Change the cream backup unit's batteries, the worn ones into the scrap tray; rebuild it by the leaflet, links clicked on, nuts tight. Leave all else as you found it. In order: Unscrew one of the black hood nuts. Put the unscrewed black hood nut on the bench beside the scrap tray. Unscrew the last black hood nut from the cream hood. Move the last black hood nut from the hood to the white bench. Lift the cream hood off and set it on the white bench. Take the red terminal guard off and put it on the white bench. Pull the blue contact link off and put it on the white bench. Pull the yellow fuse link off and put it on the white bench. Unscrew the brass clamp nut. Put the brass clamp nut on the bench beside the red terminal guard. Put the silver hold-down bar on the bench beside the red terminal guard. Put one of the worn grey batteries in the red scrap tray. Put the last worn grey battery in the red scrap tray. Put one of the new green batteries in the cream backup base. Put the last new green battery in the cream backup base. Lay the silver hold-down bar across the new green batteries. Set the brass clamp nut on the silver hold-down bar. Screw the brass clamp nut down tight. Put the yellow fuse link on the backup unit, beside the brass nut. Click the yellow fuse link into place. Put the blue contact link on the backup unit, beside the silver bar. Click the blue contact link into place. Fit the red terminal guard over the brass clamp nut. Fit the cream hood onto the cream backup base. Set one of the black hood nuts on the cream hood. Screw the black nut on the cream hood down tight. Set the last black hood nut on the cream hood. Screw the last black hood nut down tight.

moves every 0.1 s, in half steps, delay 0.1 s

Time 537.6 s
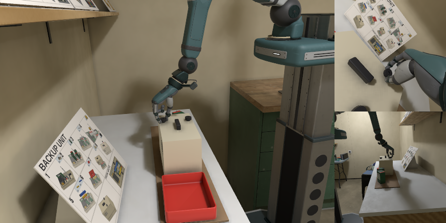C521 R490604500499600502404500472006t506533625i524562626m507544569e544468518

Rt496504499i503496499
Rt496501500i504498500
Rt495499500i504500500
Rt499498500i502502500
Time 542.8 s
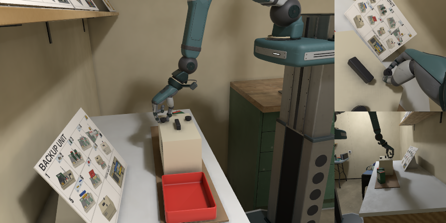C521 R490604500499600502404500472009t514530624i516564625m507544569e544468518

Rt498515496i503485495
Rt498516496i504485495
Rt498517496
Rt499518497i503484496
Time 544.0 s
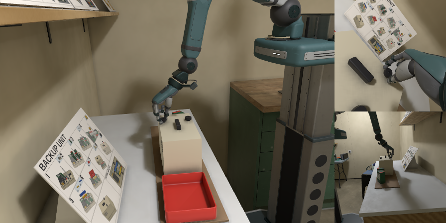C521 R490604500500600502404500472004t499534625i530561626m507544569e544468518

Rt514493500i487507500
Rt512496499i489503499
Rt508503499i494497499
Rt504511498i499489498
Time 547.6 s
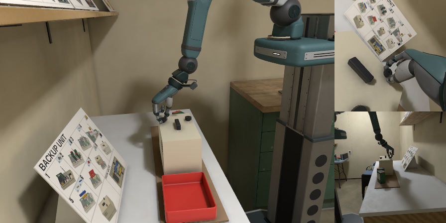C521 R490604500499600502404500472003t502535625i528560626m507544569e544468518

Rt498498499i501502499
Rt504495499i497505499
Rt511492500i491507500
Rt514492500i487507500
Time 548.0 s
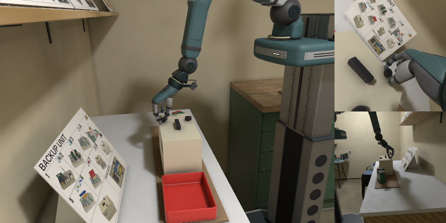C521 R490604500500600502404500472007t502532624i528564625m507544569e544468518

Rt511497500i489502500
Rt506505499i494495499
Rt503513498i499487498
Rt502516497i501485497
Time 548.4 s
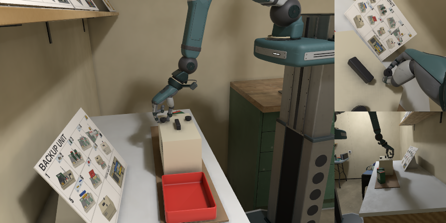C521 R490604500500600502404500472011t514529624i515566625m507544569e544468518

Rt499515496i503485496
Rt498514496
Rt498515496i504485496
Rt498516496
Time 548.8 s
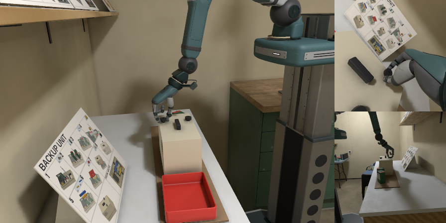C521 R490604500499600502404500472009t512530624i517564626m507544569e544468518

Ri503484495
Rt499517496i503484495
Rt500518497
Rt501518497i501483495
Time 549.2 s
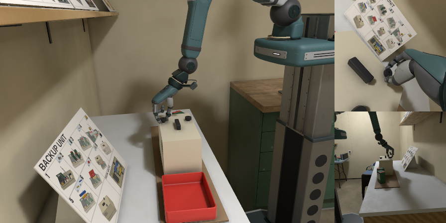C521 R490604500499600502404500472007t507532624i523563626m507544569e544468518

hold
Rt496503500i503497500
Rt495500500i504500500
Rt496498500i503501500
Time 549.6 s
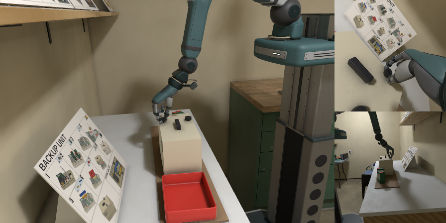C521 R490604500499600502404500472003t501535625i528560626m507544569e544468518

Rt501496499i499504499
Rt508493500i493507500
Rt513492500i488508500
Rt513494500i488505500
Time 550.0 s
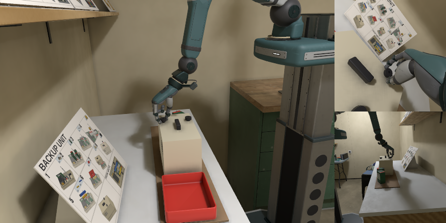C521 R490604500500600502404500472010t504530625i526565626m507544569e544468518

Rt508501499i492498499
Rt504510498i497490498
Rt502516497i501484497
Rt499515497i502485497
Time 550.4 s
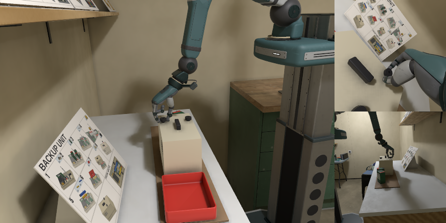C521 R490604500500600502404500472010t514529624i515565625m507544569e544468518

hold
Rt498515496i503485496
Ri504485495
Rt498516496i504485495
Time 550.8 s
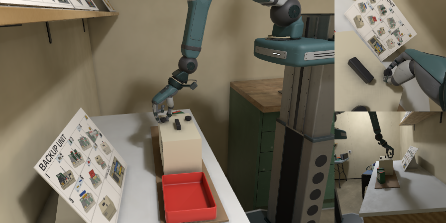C521 R490604500499600502404500472009t512530625i517564626m507544569e544468517

Rt498517496i503484495
Rt499518497i502484496
Rt500518497i501484495
Rt502518497i500484495
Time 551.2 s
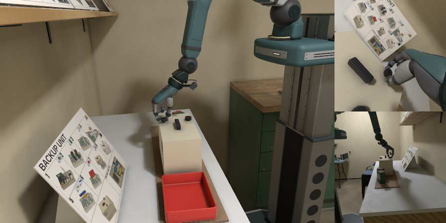C521 R490604500499600502404500472006t506532625i523562626m507544569e544468518

Rt496504499i503496499
Rt495501499i504499499
Rt495499500i504500500
Rt499497500i501503500
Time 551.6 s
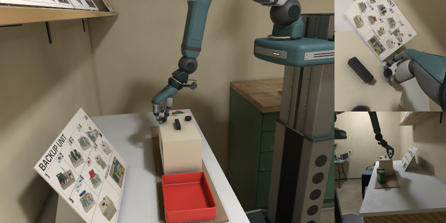C521 R490604500499600502404500472003t500535624i529561625m507544569e544468518

Rt505494500i495506500
Rt512493500i490507500
Rt514493500i487506500
Rt510498499i491501499
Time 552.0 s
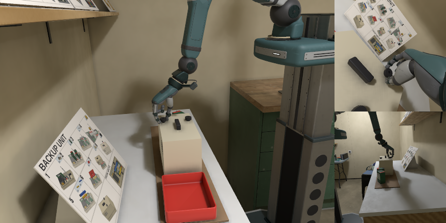C521 R490604500500600502404500472012t507529625i522567626m507544569e544468518

Rt506506498i496493498
Rt503514497i500486497
Rt502516497i501485497
Rt498514497i502486497
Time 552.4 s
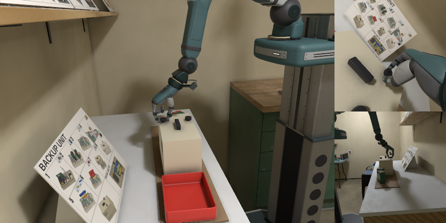C521 R490604500500600502404500472009t514530624i516565625m507544569e544468518

Ri503486496
Rt498515496i504485496
Rt498516496
Rt498517497i503485496
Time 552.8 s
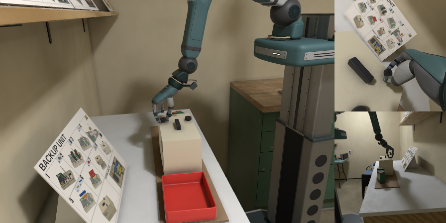C521 R490604500499600502404500472008t511531624i518564626m507544569e544468518

Rt499517497i503484495
Rt500518497
Rt502518497i500484495
Ri498484495
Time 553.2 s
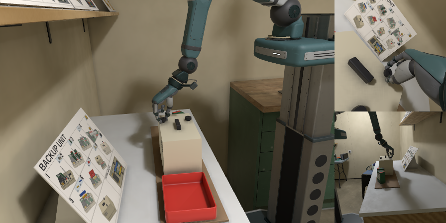C521 R490604500499600502404500472004t505534625i525561626m507544569e544468518

Rt503510499i499490498
Rt499503500i502497499
Rt495499500i504501500
Rt497498499i502503499
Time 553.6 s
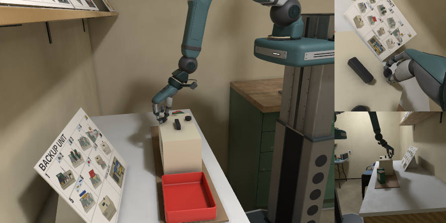C521 R490604500499600502404500472003t501534625i529560626m507544569e544468518

Rt503495499i497506500
Rt510492500i490508500
Rt514492500i487506500
Rt499501500i501499500
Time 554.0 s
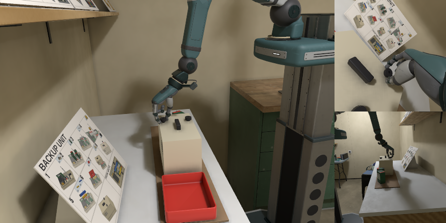C521 R490604500500600502404500472012t506529625i524567626m507544569e544468518

Rt502500500i499500500m500499503
Rt505498500i495501500m499499505
hold
hold
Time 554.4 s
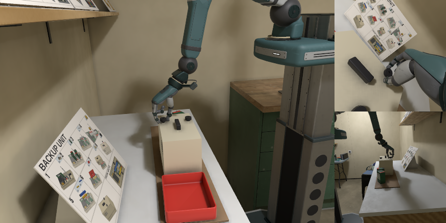C521 R490604500500600502404500472013t512527625i518568626m506543572e544468518

R500496500m500500501
R500494500
hold
hold
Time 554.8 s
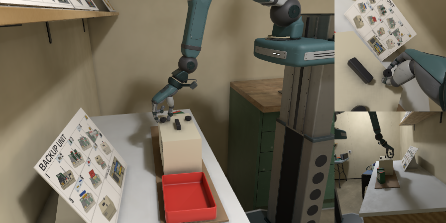C521 R490604500499600502404500472015t515525625i516569626m506543574e544467518

hold
Rt501507500i500495500
hold
Rt500507500i499495500
Rt500504499i500498499
Rt501508498i501493498m500500499
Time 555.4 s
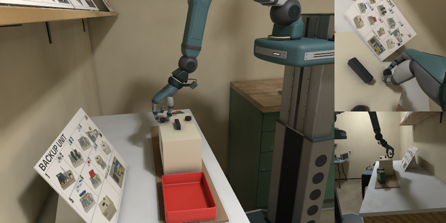C521 R490604500500600502404500472010t515529625i515566626m506543574e544467518

Rt502512496i502489497m500500497
Rt501513496i501488497
Rm500500497
Rm500500497
Rm500500497
Rm500500497
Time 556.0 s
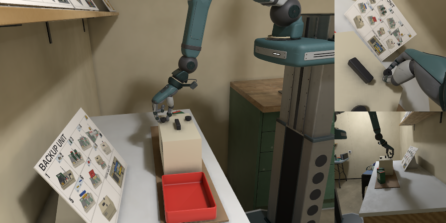C521 R490604500500600502404500472009t515530625i515565625m506543570e544467518

hold
Rm500500497
hold
Rm500500497
hold
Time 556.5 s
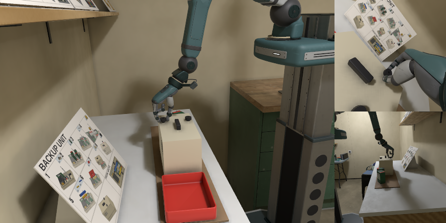C521 R490604500499600502404500472009t515530625i515565625m506543566e544467518

hold
Rm500501499
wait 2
Rt501506498i501494498m500499502
Rt500496500i500504500m500499503
Rt500496500i500505500m500499503
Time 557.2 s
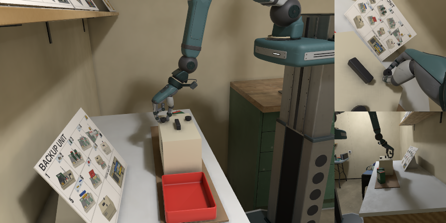C521 R490604500499600502404500472010t515529625i515565625m506544564e544467518

Rm500500503
Rt500498500
Rm500500502
Rt500501500i500498500
Rt501506499i501494499m500500502
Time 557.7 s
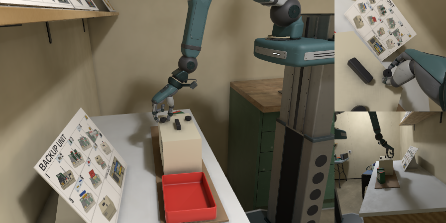C521 R490604500499600502404500472016t514526625i515570625m506543568e544467518

Rt501513498i501487498
Rt501516497i502484497
Rt498514497i502486497
Rt498514496i503486496
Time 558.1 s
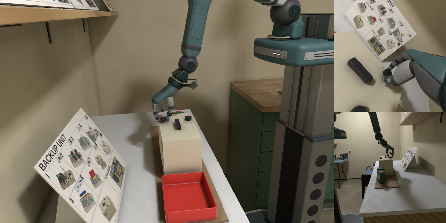C521 R490604500499600502404500472009t514530625i515564625m506543569e544467518

Rt497515496
Ri504486495m500500501
Rt498516497i504485496
Rt498517497
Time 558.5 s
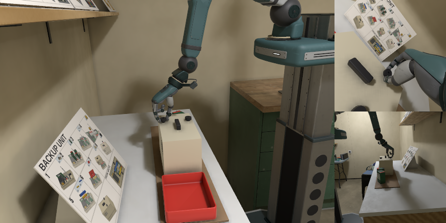C521 R490604500499600502404500472008t510531625i519564625m506543570e544467518

Rt499518497i502484496
Rt501518497
Ri499484495
Rt496503500i503498500
